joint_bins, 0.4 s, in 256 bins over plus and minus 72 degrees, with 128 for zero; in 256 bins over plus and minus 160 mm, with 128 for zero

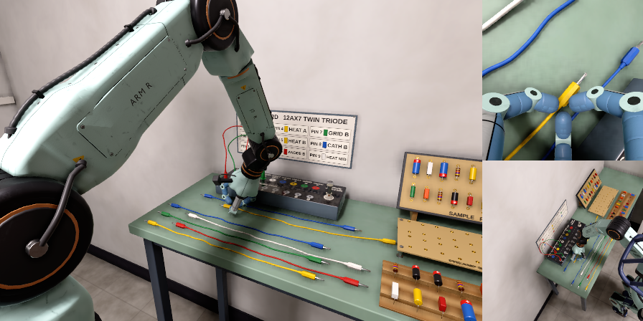R joints -5 39 99 44 41 -64, 482 167 6, -2 47 -88, 84 48 24, 13, tips 0 -13 133, 14 8 132, -11 7 133. Torso joints 231. Base. Camera -66 -344 428, 71 61 -34, 64 -76 -3

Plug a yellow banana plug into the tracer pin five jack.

128 128 128 128 128 128 11 128 127 127 130 129 128 132 126 128 128 128 128 128
